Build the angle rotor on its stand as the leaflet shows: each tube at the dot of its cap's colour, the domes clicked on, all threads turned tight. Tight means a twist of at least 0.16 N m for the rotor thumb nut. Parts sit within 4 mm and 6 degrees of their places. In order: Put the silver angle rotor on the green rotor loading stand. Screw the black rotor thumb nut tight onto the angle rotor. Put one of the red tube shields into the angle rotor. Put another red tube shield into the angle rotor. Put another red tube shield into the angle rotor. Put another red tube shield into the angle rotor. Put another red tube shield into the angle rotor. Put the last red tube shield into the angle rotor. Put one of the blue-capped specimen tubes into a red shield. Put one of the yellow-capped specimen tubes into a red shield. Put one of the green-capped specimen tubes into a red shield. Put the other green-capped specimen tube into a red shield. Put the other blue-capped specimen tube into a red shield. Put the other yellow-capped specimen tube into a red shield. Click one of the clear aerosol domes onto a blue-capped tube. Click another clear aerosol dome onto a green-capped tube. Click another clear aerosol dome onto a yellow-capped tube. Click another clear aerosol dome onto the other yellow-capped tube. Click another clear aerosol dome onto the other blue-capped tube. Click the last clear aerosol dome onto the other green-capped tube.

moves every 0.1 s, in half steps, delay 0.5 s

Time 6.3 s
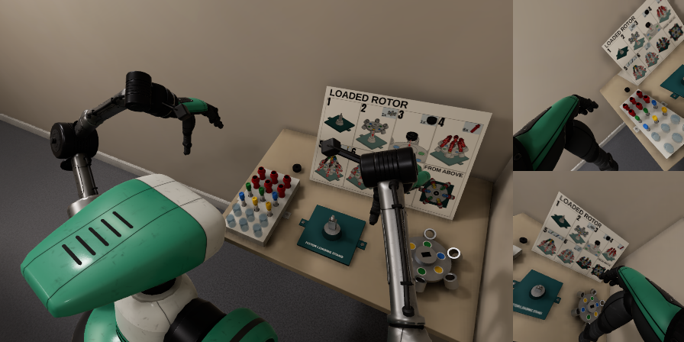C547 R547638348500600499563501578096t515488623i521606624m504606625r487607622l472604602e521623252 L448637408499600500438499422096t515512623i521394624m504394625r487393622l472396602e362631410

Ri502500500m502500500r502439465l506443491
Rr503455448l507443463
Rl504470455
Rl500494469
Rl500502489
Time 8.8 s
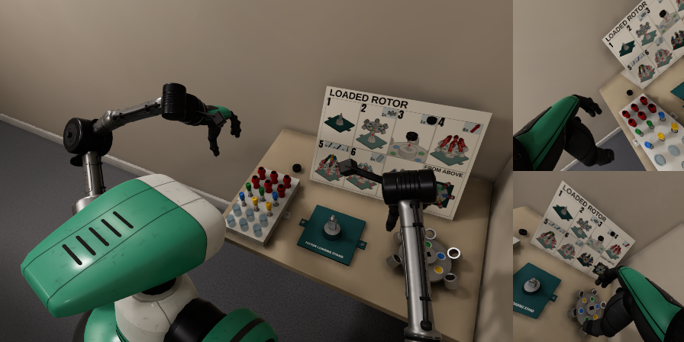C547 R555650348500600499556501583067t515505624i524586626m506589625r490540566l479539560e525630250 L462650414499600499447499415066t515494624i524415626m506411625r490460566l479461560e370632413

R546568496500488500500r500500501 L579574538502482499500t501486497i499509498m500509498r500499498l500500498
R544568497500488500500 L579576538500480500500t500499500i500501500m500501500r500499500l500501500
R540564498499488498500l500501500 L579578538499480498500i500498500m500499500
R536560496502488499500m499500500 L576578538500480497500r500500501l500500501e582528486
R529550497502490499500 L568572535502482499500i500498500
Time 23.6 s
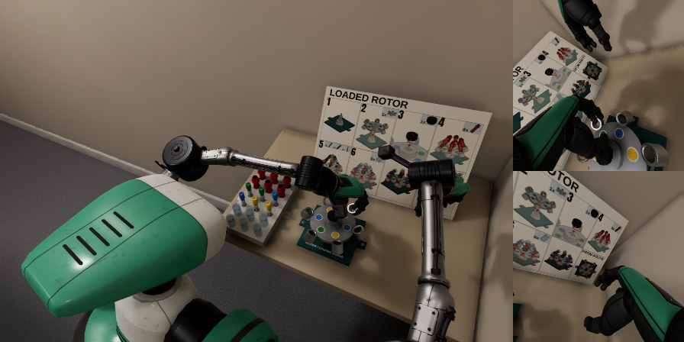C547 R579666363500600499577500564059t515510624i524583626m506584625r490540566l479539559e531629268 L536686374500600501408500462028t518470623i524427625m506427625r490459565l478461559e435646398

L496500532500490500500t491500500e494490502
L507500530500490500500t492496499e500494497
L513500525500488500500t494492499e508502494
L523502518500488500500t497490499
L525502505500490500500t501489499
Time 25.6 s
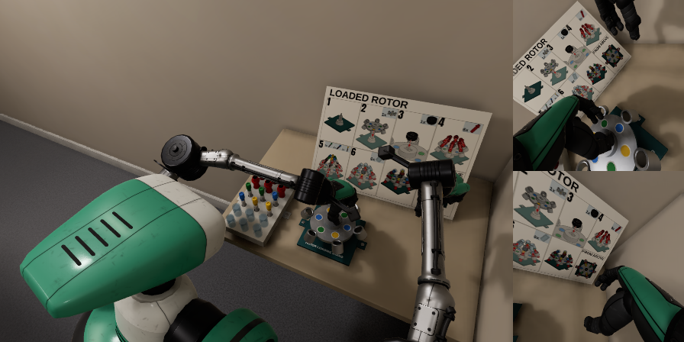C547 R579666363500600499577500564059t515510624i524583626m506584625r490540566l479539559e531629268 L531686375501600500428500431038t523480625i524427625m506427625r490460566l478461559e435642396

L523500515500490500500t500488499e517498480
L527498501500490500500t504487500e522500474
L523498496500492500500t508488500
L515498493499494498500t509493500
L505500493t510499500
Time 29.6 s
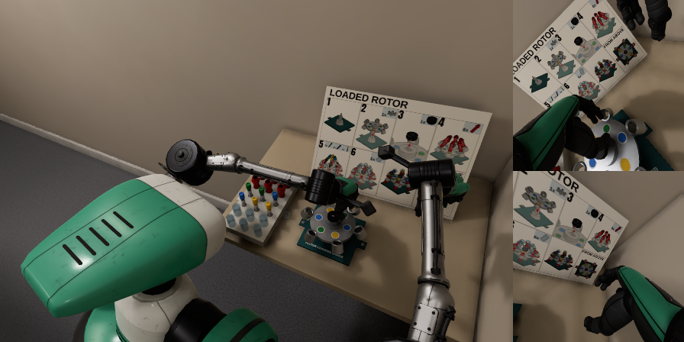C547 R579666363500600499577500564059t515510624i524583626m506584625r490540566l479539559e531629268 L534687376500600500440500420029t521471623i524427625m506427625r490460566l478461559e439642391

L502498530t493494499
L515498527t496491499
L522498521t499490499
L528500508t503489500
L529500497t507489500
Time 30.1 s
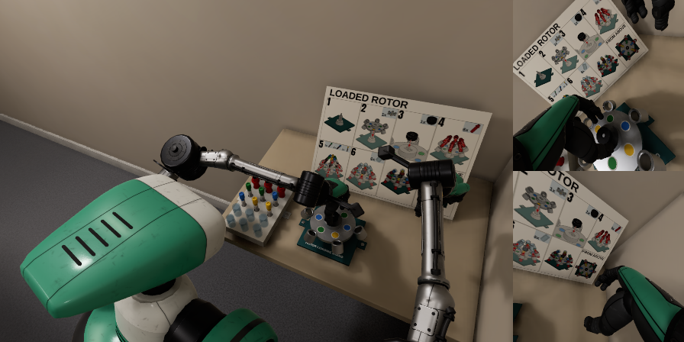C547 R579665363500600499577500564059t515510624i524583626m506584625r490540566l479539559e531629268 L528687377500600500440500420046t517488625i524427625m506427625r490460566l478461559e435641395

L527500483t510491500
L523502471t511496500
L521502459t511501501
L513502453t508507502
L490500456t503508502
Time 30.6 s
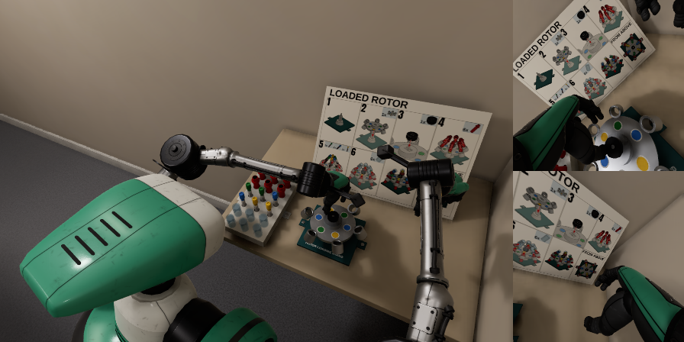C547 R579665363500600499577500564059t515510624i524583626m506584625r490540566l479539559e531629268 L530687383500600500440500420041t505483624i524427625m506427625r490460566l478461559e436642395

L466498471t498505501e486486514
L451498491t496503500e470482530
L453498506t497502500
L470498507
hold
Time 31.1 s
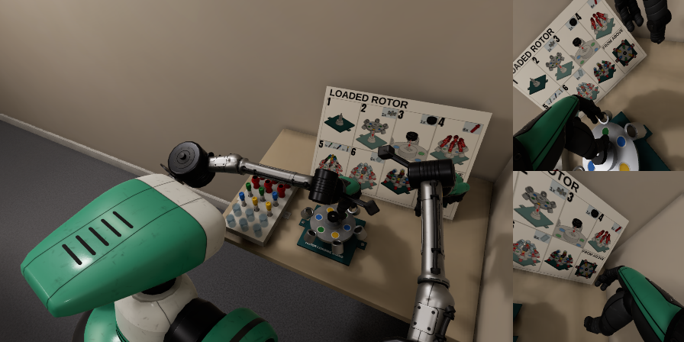C547 R579666363500600499577500564059t515510624i524583626m506584625r490540566l479539559e531629268 L536687376500600500440500420032t518474624i524427625m506427625r490460566l478461559e441643389

hold
hold
hold
hold
hold
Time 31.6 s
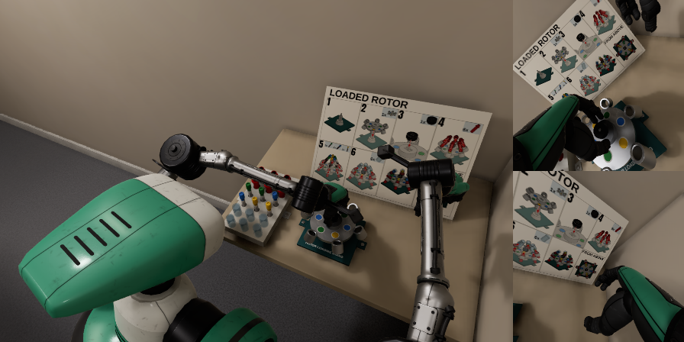C547 R579665363500600499577500564059t515510624i524583626m506584625r490540566l479539559e531629268 L527687373501600500440500420037t515479625i524427625m506427625r490460566l478461559e436640394

Lt500495500i500504500m500503500
L498498501501502502500t500494500i500505500m500505500
L498498501503508500500i500505500
L498498501502518499500t500495500i500505500m500505500
L498500501500534500500t499498500i500505500m500505500
L498498501500548500500t499500500i500505500m500505500
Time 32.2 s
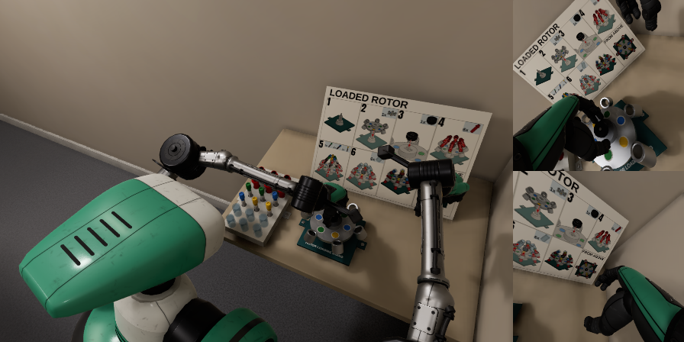C547 R579666363500600499577500564059t515510624i524583626m506584625r490540566l479539559e531629268 L527687373500600500440500420037t515480625i524427625m506427625r490460566l478461559e436640394

L500498500500554500500t500493498i499503499m500502499
L499500498500554500500t501481495i499507498m500505498r500500498l500500498e473516533
L499498498500554500500t502472491i498512496m500509496r500500497l501500497
L500498500499556498500t502471489i498514495m500511495r500500497
L500498500499556498500i498516495m499512495r500500497l501499498
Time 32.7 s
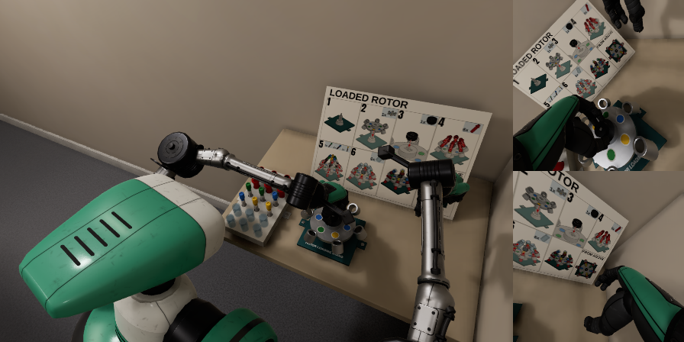C547 R579666363500600499577500564059t515510624i524583626m506584625r490540566l479539559e531629268 L527687374500600501428500431025t516474625i524434626m506435625r490460566l478461559e434641397

L502498499500554500500t500472489r500500497l500500498e483522520
L502498499500554500500t498472490r500500497l500500498
L502498499500556500500t496472490m501510496r500500497l500500498
L500498497499556498500
L500498497500556500500t494472489r500499498l500499498
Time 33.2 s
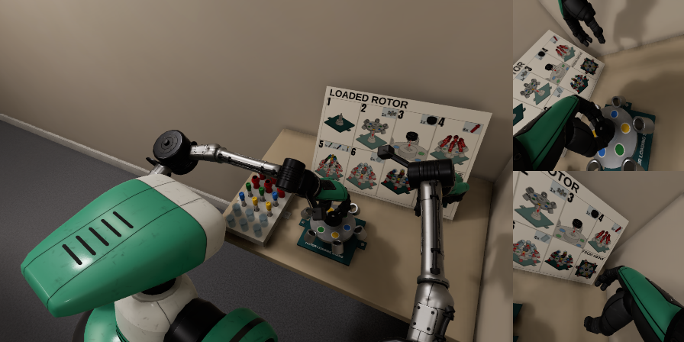C547 R579665363500600499577500564059t515510624i524583626m506584625r490540566l479539559e531629268 L526687374500600500404500472021t518471624i523434625m506436624r490460563l479460557e427646405

L499498496500558500500
L499498496500558500500t492472489r499499498l500499498
L498498494500558500500t489472489i498517494m500508496e519520489
L496498493500558500500
L497498490500558500500t493473489i498520493m501505497r500498499l500499499
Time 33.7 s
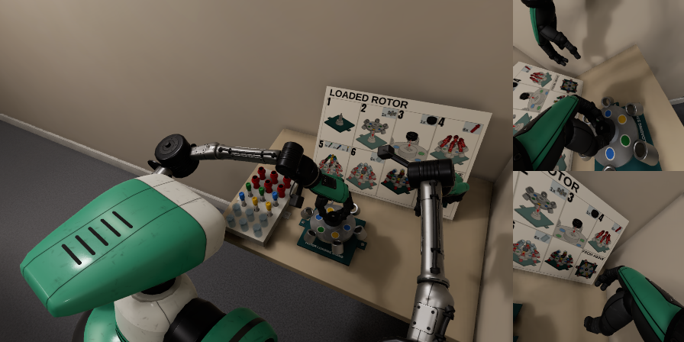C547 R579666363500600499577500564059t515510624i524583626m506584625r490540566l479539559e531629268 L527687374500600500402500517020t522471625i524434626m505438624r491460559l479460553e425653409

L494498489498558501500t500475491i498522493m501506498
L493496488500558503500t506480492i497523492
L488496486501556502500t511480492i498518495m500507497e535490463
L485496489501538502500
Lt511481493i499518495m500505498
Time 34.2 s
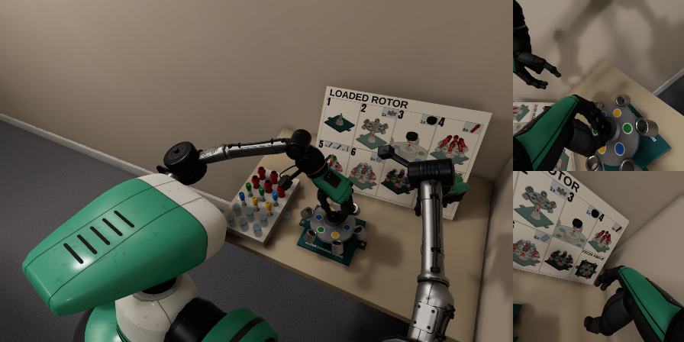C547 R579666363500600499577501564059t515510624i524583626m506584625r490540566l479539559e531629268 L527687375501600500420500560016t512467623i524432626m505441623r490459557l478459551e429659407

hold
hold
hold
L483494488t505490497i499510498m500502499
L483492488t500500499i499500500m500499500e497490503
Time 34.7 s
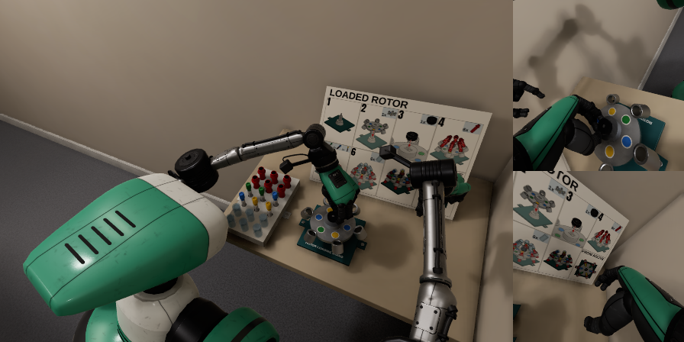C547 R580666363500600499577501564059t515510624i524583626m506584625r490540566l479539559e531629268 L529687375501600500449501586006t507460621i523433626m506446622r490457556l478458551e437659399

L483490488t500501500i500499500e497484503
L484486490t501501500i500499500m500498500e496482501
L484470490501500502500t501502500i500499499m501498499e496472501
L481456493501496502500t501502500i500499499m501498499e488462505
L470452504500482500500t504511502i500495499m501490499r500501504l500502503e465464527
L458468525498470501500t505506502i500502500m501497499l500501503
L456486541498460501500t506504502i500506500m500497501l501502505
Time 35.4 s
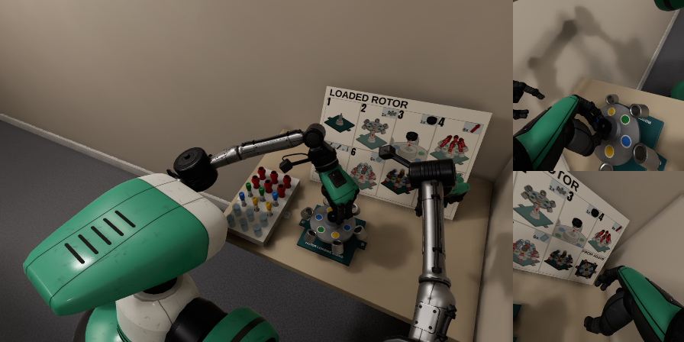C547 R580666363500600499577501564059t515510624i524583626m506584625r490540566l479539559e531629268 L528687375501600500449500586010t506462621i524430627m506444624r490457556l478458551e437658399

L461498543498460501500i500508499m500501501r500503504l501501503
L461498540501460502500t503501501r500502504l500500503
L459496539501460502500i500502500l500500503
L460496539500458500500r500500502l500500502e432482531
L460500539500458500500t501500500r500500502
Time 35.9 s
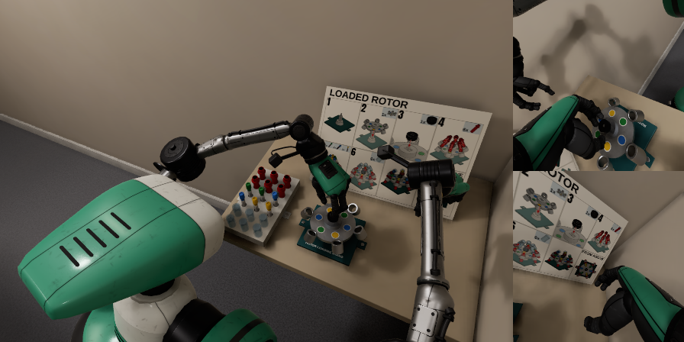C547 R579665362500600499577500564059t515510624i524583626m506584625r490540566l479539559e531629268 L522679377501600500437500578024t510470623i524428626m506435624r490458559l478459553e431651404

L461502540500460500500m500499500l501500501
L461502540500460500500r500499502
L460504539500460500500
L458506540500460500500l500501501
L460506539500460500500e445482506
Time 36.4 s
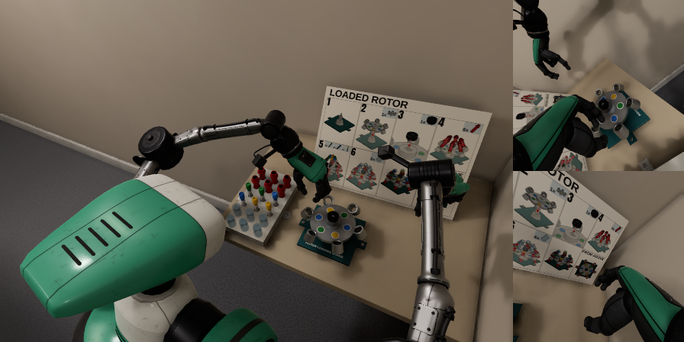C547 R579666363500600499577500564059t515510624i524583626m506584625r490540566l479539559e531629268 L512679388500600500414500551021t514471624i524435626m506436625r490460564l478460558e414649414

L461508540500460500500
L461510538501460502500
L463514536501462502500
L473522527500470500500
L484526516500480500500
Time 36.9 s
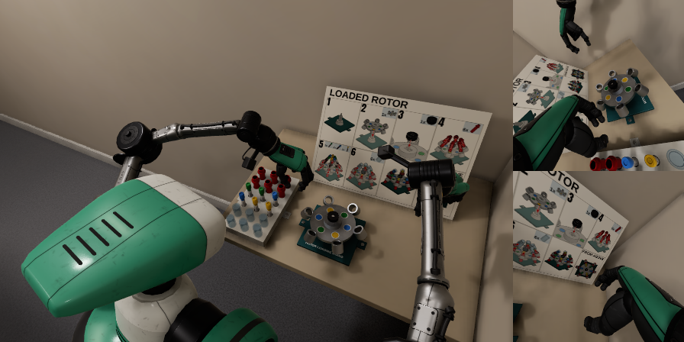C547 R579665363500600499577500564059t515510624i524583626m506584625r490540566l479539559e531629268 L502680398501600500402501518021t515471624i524435626m506435625r490460566l479461559e398646419

L494520505
hold
hold
L499500498500500500500
hold
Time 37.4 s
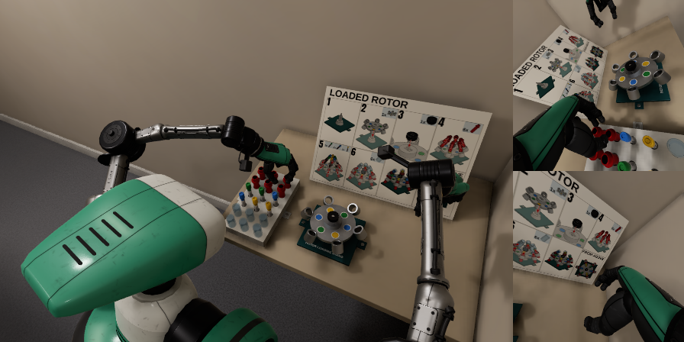C547 R579666363500600499577500564059t515510624i524583626m506584625r490540566l479539559e531629268 L494685406500600500401501487021t515471624i524435626m506435625r490460566l479461560e387644420

L500500500
L500498500
hold
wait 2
L499506498498500501500
L499514496
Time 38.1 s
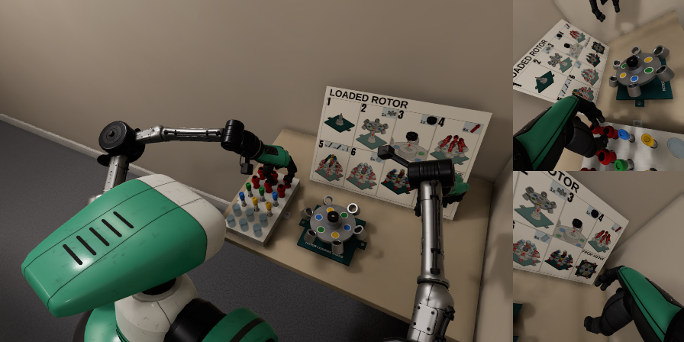C547 R579666363500600499577500564059t515510624i524583626m506584625r490540566l479539559e531629268 L493687407500600500401500485021t515471624i524435626m506435625r490460566l479461560e386645420

L499520496
L499522498t500498500i500504500m500502500
L500518500t500496500i500506500m500504500
L500512500t500496500i500506499m500504500
L500506500t500496500i500506499m500504500
Lt500501500i500501500m500504500
Lt500498500m499500500
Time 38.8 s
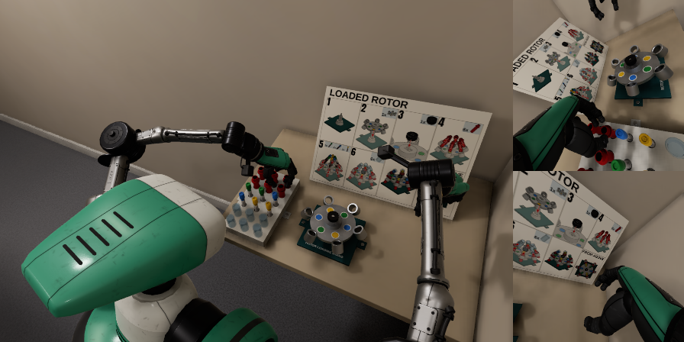C547 R579666363500600499577500564059t515510624i524583626m506584625r490540566l479539559e531629268 L493689406499600500401499485021t515471624i524435626m506435625r490460566l479461560e386646420

L499498498t501493498i499502499m500501499r500500498l500500499
L499488498t501487496i499505498m500503498r500500497l501500497e500488497
L500474500t501491498i499504499m500503499r500500497
L500454500i499504499m500504499r500500497l501499497
L500446497501498502500r500500497
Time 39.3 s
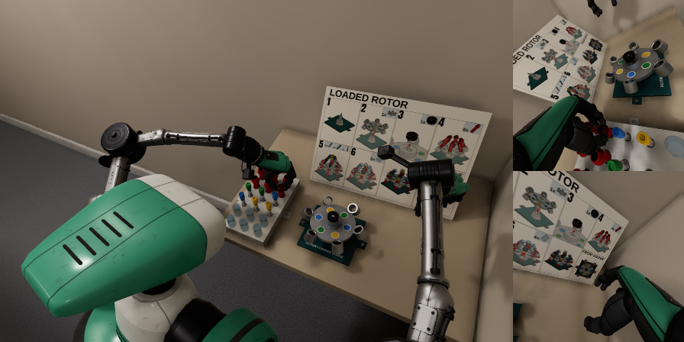C547 R579665363500600499577500564059t515510624i524583626m506584625r490540566l479539559e531629268 L493692406500600500401500485013t515469625i524441625m506440625r490460566l479461560e386647420

L513438484508490506500i499505498r500500497l500500498
L527440470513482513500r500500497l500500498
L543450454517478517500e582432458
L550464445518476519500t500491497m500504498r500499497l500499498
L557474440518474519500
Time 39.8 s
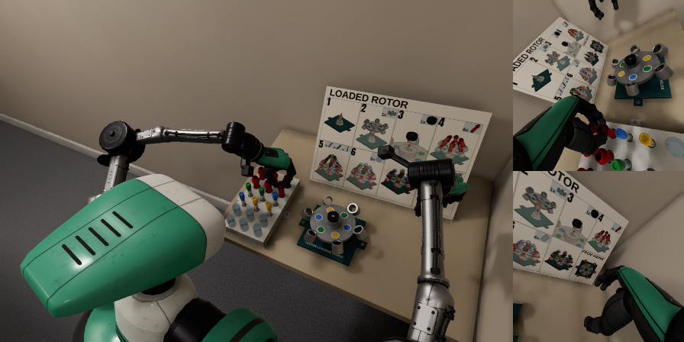C547 R579666363500600499577500564059t515510624i524583626m506584625r490540566l479539559e531629268 L493687406499600500401499485011t515466624i524441625m506439625r490460563l479461557e386645420

L557482440520474517500
L558488441520474517500r499499498l500499498
L558492439520474517500
L558496439518474519500
L555504441518476519500m500505498r500499500e605524405
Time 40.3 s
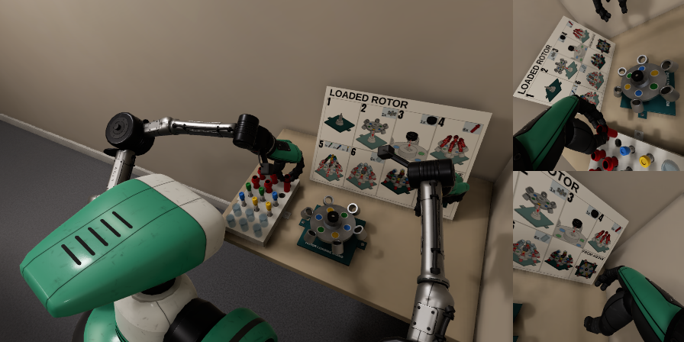C547 R579665363500600499577500564059t515510624i524583626m506584625r490540566l479539559e531629268 L500674399488599509405491470011t515466624i523442625m506440625r490459559l479460553e401632412

L544514450517478517500t501490497e590544420
L531524462513482513500t501489497i499505499m499506498r500499500e568544438
L513524479509488508500t501488496e537532466
L499522493507494505500t501491497m500505498e516522492
L496514501t501493498i499504498m500504498
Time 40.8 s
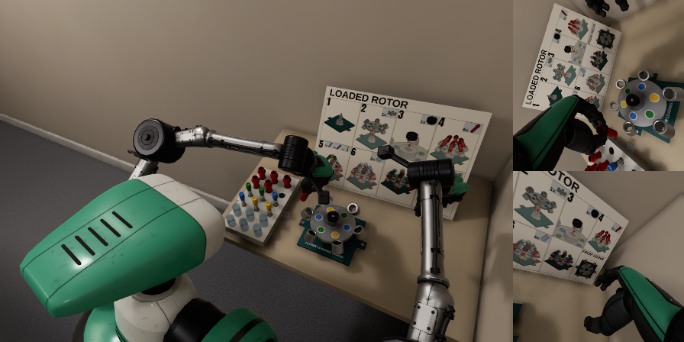C547 R579666363500600499577500564059t515510624i524583626m506584625r490540566l479539559e531629268 L514671385469593520417484447011t515466624i523442625m506439625r490458556l478459551e428626391

hold
Li500503499
Lt500492498
hold
hold
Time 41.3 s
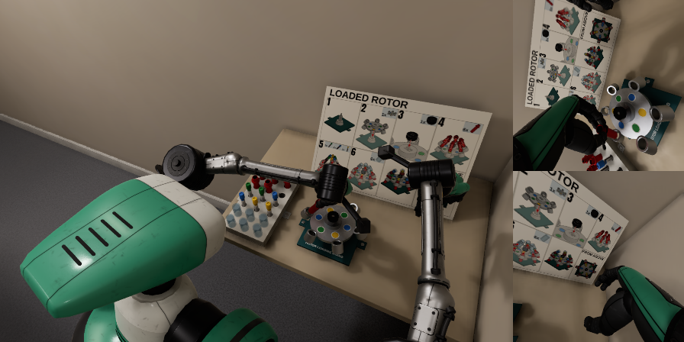C547 R579665363500600499577500564059t515510624i524583626m506584625r490540566l479539559e531629268 L520675377457587524426482435010t515466624i523442626m506439625r490457556l478459551e443634378

L497504500505500503500
L497508500509502508500
L496514501508502506500
L491520505
L484530508
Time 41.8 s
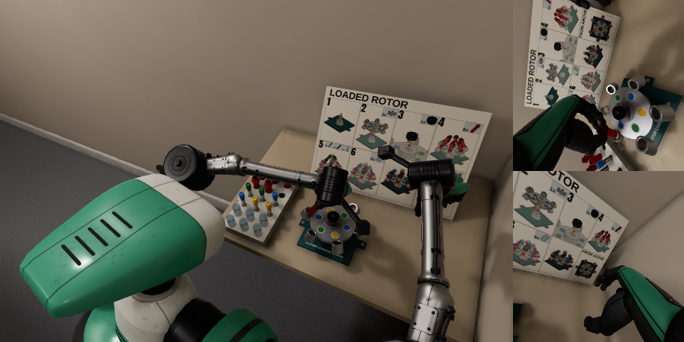C547 R579666363500600499577500564059t515510624i524583626m506584625r490540566l479539559e531629268 L520676377456587525426482435011t515466624i524442625m506440625r490457556l478459551e443635379

L479538512
L479540512e491524539
L481536511t500494498i499503499m500503499e494524534
L487526506t500498500i500501500m500501500e494518524
L491516505t500501500i500499500m500499500
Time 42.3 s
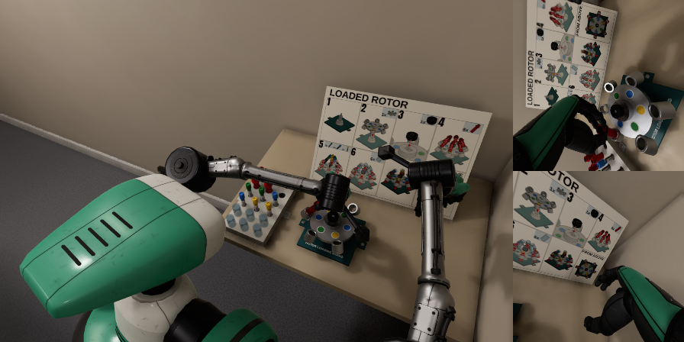C547 R579666363500600499577500564059t515510624i524583626m506584625r490540566l479539559e531629268 L519679378454584529427482434011t515466624i524442625m506439625r490457556l478459551e444636378

Lt500501500i500499500m500499500
Lt500502500i500498500m500498500
Lt500502500i500497500m500497500
Lt500503500i500497500m500496500
Lt500502500m500496501
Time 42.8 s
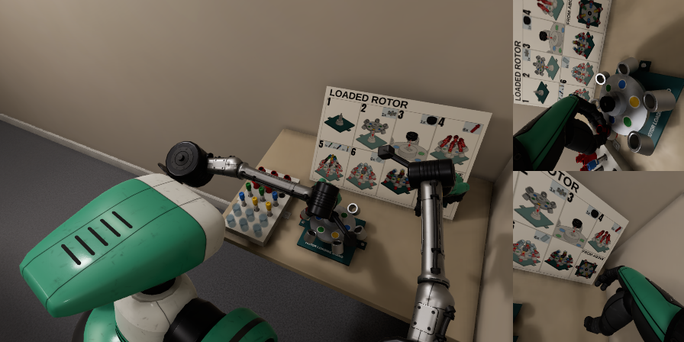C547 R579666363500600499577500564059t515510624i524583626m506584625r490540566l479539559e531629268 L514688380454584529427482435011t515467624i524442625m506439625r490457556l478459551e441640386

Li500498500m500499500r500500501l500500501
L503490497i500498500m500501500r500500503l500500503
L509474495499502498500r500501504l500501503
L505464509494506492500r500503504l501502505
L488466536487512485500r500502504l500501503
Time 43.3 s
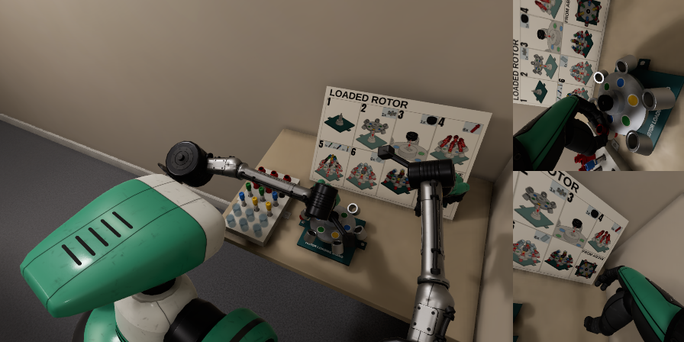C547 R579666363500600499577500564059t515510624i524583626m506584625r490540566l479539559e531629268 L514689380454584529427482435018t515470624i524438625m506436625r490457556l478459551e441640387

L470474564481518480500m500499500r500500502l500500502
L460484574478520477500r500500502l500500502
L459490576477520475500r500500502e399516594
L459494573478520477500r500500502e396522581
L458496571476522478500r500500502l501500501e395532571
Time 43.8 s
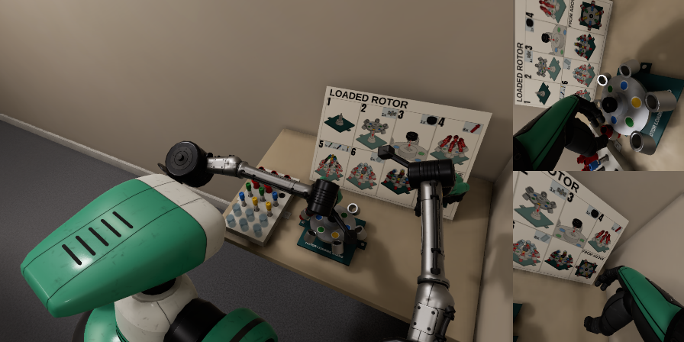C547 R579666363500600499577500564059t515510624i524583626m506584625r490540566l479539559e531629268 L515685380456585528425482436020t514471624i524436625m506436625r490459560l478460555e441639387

L456500573476522478500r500500502l501500501e398544562
L459504573478520477500e402550551
L462510570479518478500l500501501e411548537
L471518553483514483500
L482524531488508489500
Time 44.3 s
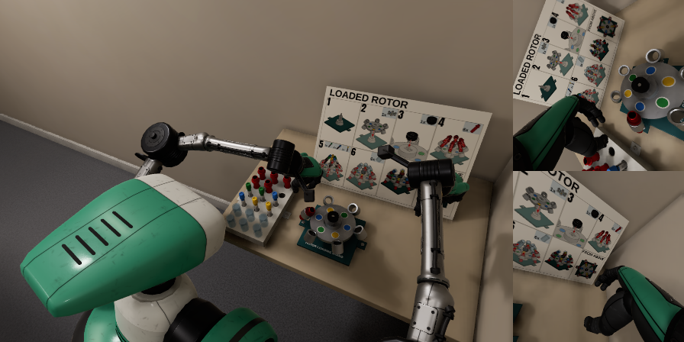C547 R579666363500600499577500564059t515510624i524583626m506584625r490540566l479539559e531629268 L507682397477596518413488452021t514471624i524436625m506435625r490460564l478460558e418641409

L493522511493504495500
L500512503499502498500
hold
hold
hold
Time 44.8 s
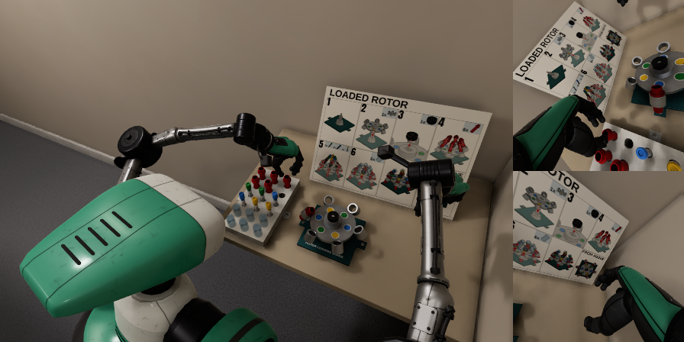C547 R579666363500600499577500564059t515510624i524583626m506584625r490540566l479539559e531629268 L499684413497600502405498469021t514471624i524436625m506435625r490460566l478461560e395652421

hold
L500506500
L500514500501500502500
L500520500
L500520500t501497500i500503500m500502500
L500518500t501495500i500505500m500504500
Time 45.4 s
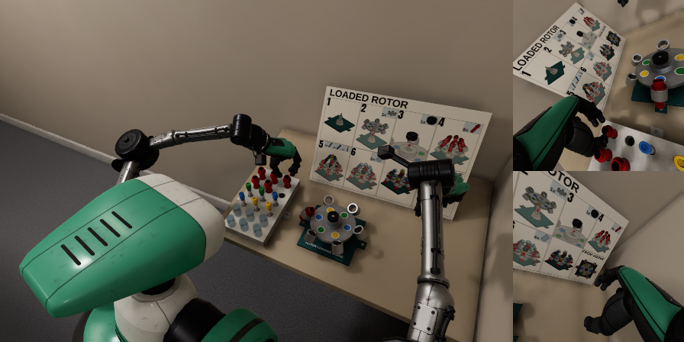C547 R579666363500600499577500564059t515510624i524583626m506584625r490540566l479539559e531629268 L498687415499600499404499471021t514471624i524436625m506435625r490460566l478461560e392655422

L500512500t500495500i499505500m500504500
Lt500495500i499506500m501504500
Lt500500499i500501500m501504501
Lt500497499i500502499m501500500
Lt501491498i499504499m500501499r500500499l501499499
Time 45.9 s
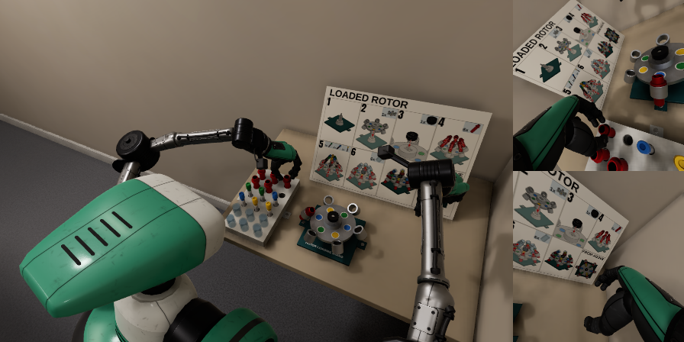C547 R579666363500600499577500564059t515510624i524583626m506584625r490540566l479539559e531629268 L498691415499600500404499471018t515469624i524437625m506436625r490460566l478461560e393656422

L499490498t501486496i499506498m499503498r500500497l501500497
L499474498l501500497
L500454500m499505498r500500497l501500497
L500442497i498507498r500500497l501500497e506474495
L511428485494508505500r500500497e529462489
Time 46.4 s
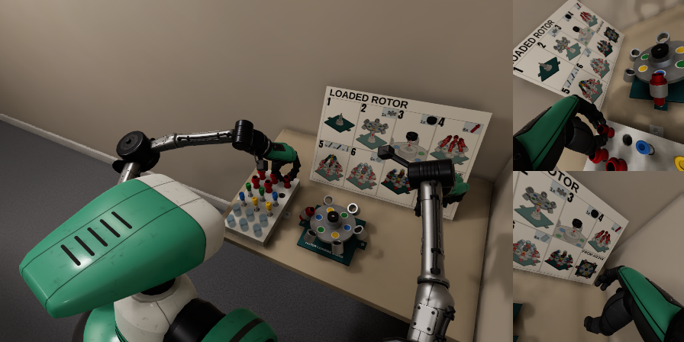C547 R579666363500600499577500564059t515510624i524583626m506584625r490540566l479539559e531629268 L498692415499600500404499471012t515468625i524441626m507440625r490460566l478461560e392657422

L523422471487516513500r500500497l500500498
L539428447484520518500t502488496i499508497m500506497r500499497l500500498
L551444427483522520500l500499498
L559460415481524521500
L561472410480524519500m500505498r499499498l500499499
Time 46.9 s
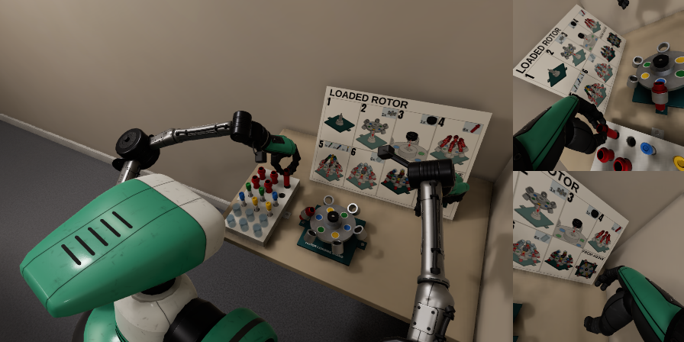C547 R579666363500600499577500564059t515510624i524583626m506584625r490540566l479539559e531629268 L498683414499600500404499471010t515465624i524440626m506439625r490460561l479461555e393654421

L558486407481522518500
L555498407481522518500e595490429
L550510407483522520500r500499499l500499499e582494424
L540522410484520518500e572492427
L524532428486516514500e547502450
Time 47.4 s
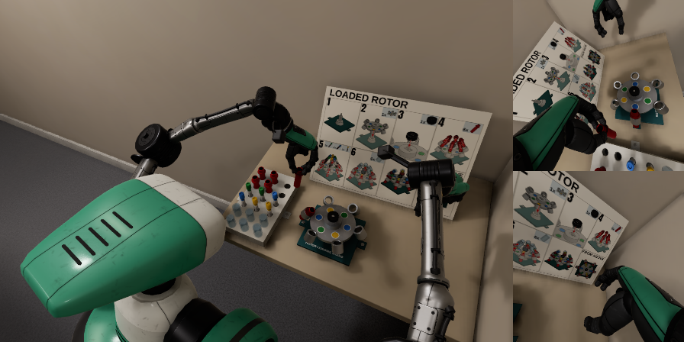C547 R579665363500600499577500564059t515510624i524583626m506584625r490540566l479539559e531629268 L509668399481597487402480491010t515465624i524441625m506440624r490459558l479460552e413646414

L509534451488512510500e521502475
L497532474492508506500e507508496
L493524488495506504500e497508505
L493514495
hold
